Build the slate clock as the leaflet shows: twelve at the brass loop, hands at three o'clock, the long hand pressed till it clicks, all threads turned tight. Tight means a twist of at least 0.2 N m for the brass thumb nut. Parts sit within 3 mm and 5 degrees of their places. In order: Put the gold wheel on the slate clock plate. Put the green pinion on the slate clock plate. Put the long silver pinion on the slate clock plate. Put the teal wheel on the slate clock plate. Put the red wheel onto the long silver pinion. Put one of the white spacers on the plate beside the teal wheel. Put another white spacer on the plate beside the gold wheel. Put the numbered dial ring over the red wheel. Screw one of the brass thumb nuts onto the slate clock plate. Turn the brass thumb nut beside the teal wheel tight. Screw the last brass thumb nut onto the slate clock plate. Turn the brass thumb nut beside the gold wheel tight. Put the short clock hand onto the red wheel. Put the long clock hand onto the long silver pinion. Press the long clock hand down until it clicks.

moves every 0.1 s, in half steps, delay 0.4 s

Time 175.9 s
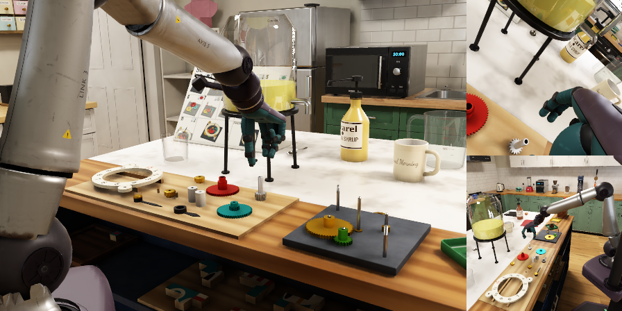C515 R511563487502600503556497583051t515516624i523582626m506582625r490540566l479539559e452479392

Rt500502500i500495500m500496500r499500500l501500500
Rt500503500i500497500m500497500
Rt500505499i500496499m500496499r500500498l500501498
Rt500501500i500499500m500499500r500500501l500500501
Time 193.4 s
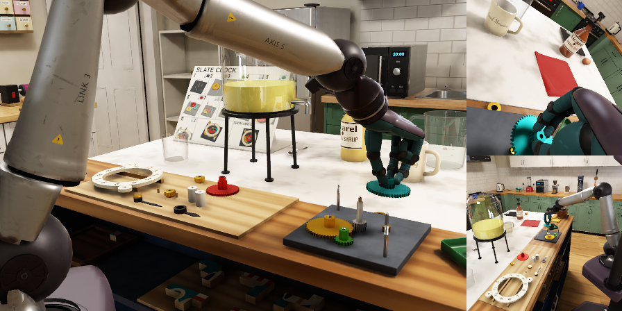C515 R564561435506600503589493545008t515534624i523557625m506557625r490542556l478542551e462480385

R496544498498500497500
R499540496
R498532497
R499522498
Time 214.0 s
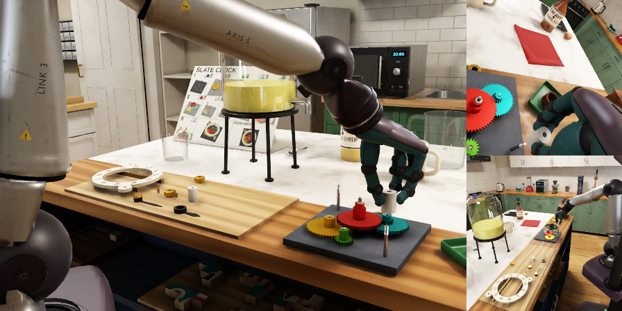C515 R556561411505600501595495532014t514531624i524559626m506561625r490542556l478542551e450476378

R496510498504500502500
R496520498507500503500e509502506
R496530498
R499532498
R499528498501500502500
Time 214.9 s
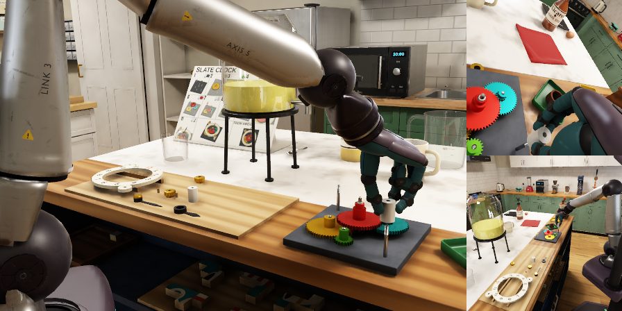C515 R556565411504600504595495532014t514531624i524559626m506561625r490542556l478542551e452476379

hold
R499508498
R499518498
R499534498
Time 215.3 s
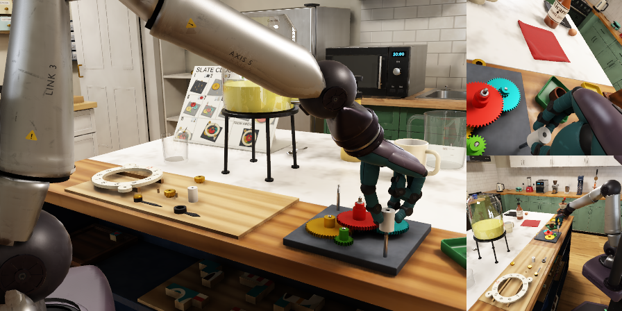C515 R556568411503600505595496532014t514531624i524559626m506561625r490542556l478542551e453477380

R497546500
R497548500
R499542498
R499530498
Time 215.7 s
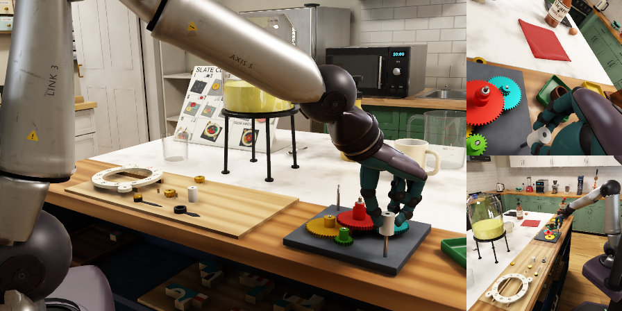C515 R556570411503600505595496532014t514531624i524559626m506561625r490542556l478542551e454477380

R498520497
hold
R499504498
hold
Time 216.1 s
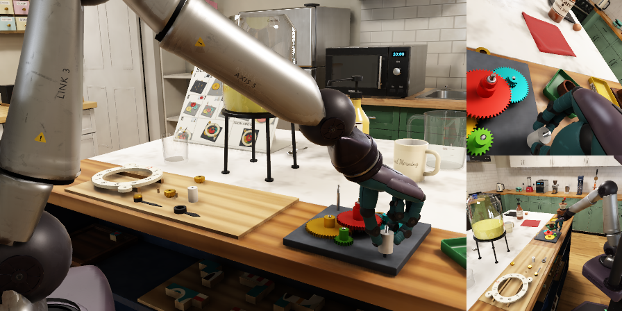C515 R556578411503600505595496532014t514531624i524559626m506561625r490542556l478542551e458478380

hold
Rt501506499i499496499m500497499
R497496500t500501500i500501500m500500501
R497486500t500498500i500502500m500502500
R496472498t500496500i500504500m500504500
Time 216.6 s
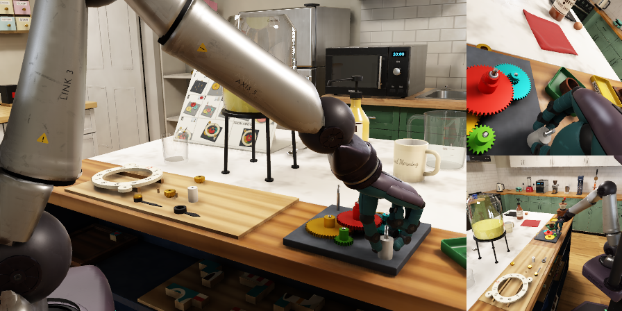C515 R556580411503600505595496532014t514531624i524559626m506561625r490542556l478542551e459478380

R498446497t501490499i500512499m500511499r500499502l500499501
R499424498i500512500r500497503l501497503
R492414503500498500500t501496500i500508500m500506500r500499506l500498505
R482418513500496500500r500499504
R458438535500488500500r500500503l500500502
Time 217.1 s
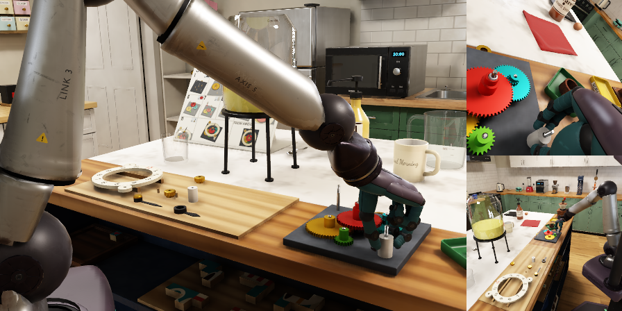C515 R556578412503600505595496532019t514528625i524561626m506563625r490542556l478542551e458478380

R436456558500480497500r500500502l501500502
R416476575499472498500r500500502
R407486584499470498500r500500502
R402494587500470500500r500500502l500500502
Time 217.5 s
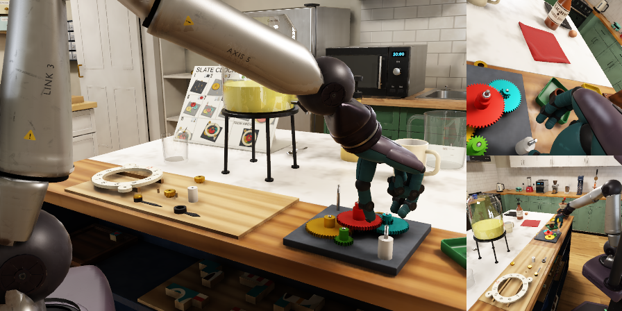C515 R555565412503600505594496533036t515521624i524572626m506572625r490540561l478539555e451476379

R402496587500470500500r500500502
R401498588500468500500l500500502
R401498588500468500500
R402500587500468500500
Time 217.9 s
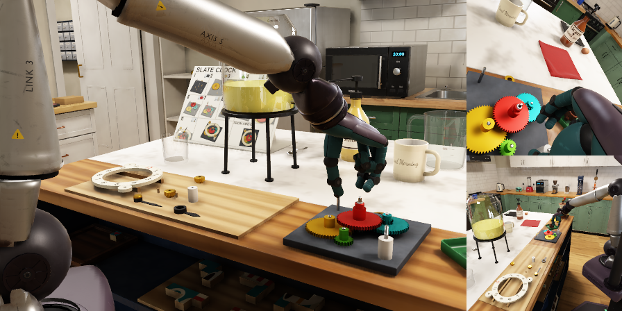C515 R543560424504600505589495545036t515522624i524572626m506572625r490540564l479539557e443474376

R402498587500470500500
R402498587499470498500
R402498587499468498500
R402498587502468499500
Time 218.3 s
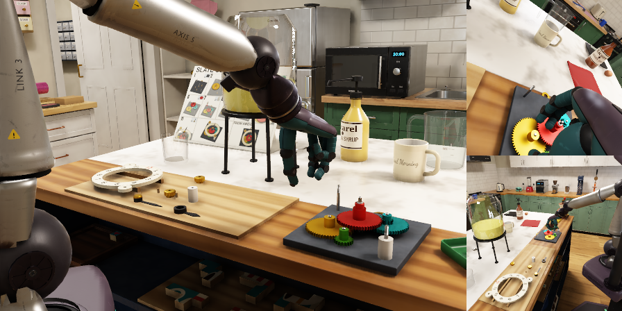C515 R526560439503600505579495561036t515522624i524572626m506572625r490540566l478539559e437474373

R402500587502468499500
R402502587500470500500
R404504589500470500500
R404508589500470500500
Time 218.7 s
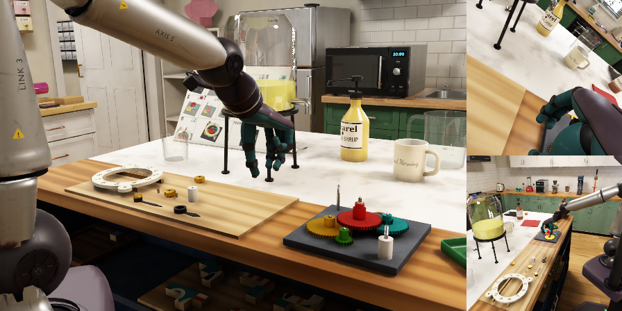C515 R509559455503600504566495575036t515522624i524572626m506572625r490540566l478539560e435474372

R404514586500470500500
R409526580500472500500
R421534569500474500500
R445538547500482500500
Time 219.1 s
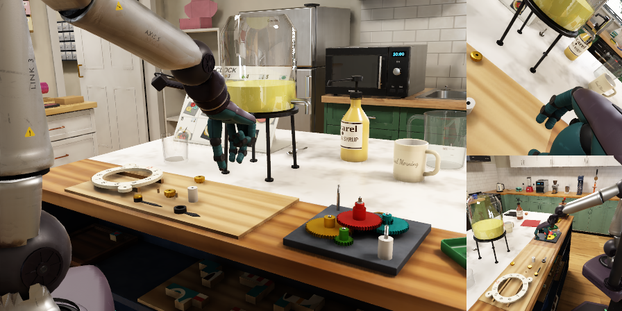C515 R492560470503600505552495586036t515522624i524572626m506572625r490540566l478539560e437474374

R467536526
R485524510501496502500
hold
hold
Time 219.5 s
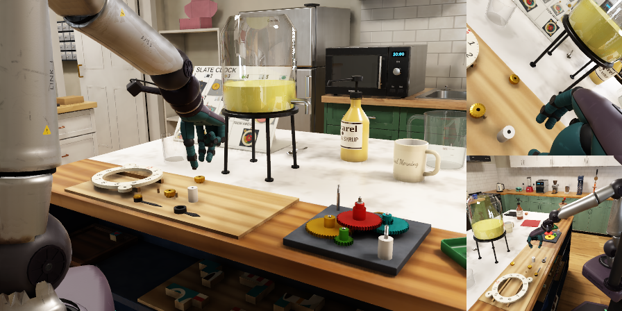C515 R477564484502600505536495593036t515522624i524572626m506572625r490540566l478539560e440475381

hold
hold
hold
R500512497
